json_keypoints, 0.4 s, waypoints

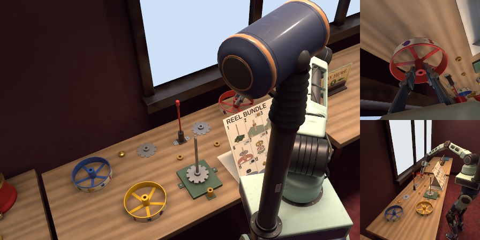R 673 15 111, 6 46 -88, -99 12 0, 29. Base. Camera -551 376 1166, 73 -4 -68, -13 -99 -7
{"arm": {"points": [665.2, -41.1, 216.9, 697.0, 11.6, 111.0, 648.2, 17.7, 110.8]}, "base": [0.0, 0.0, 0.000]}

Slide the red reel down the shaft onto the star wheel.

{"arm": {"points": [640.8, 25.4, 292.3, 678.0, 65.5, 185.0, 661.2, 76.3, 185.1]}, "base": [0.0, -0.1, 0.000]}
